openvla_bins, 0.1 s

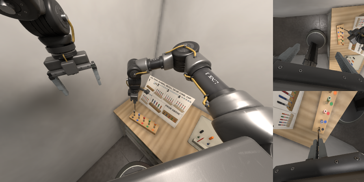R -12 78 683, 0 69 72, -7 72 -69, 4. L -208 -18 356, 4 75 67, 88 -34 33, 110. Base. Camera 787, 0 -69 -72

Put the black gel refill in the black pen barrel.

127 129 128 128 128 128 0 128 128 128 128 128 128 255 128 128 128
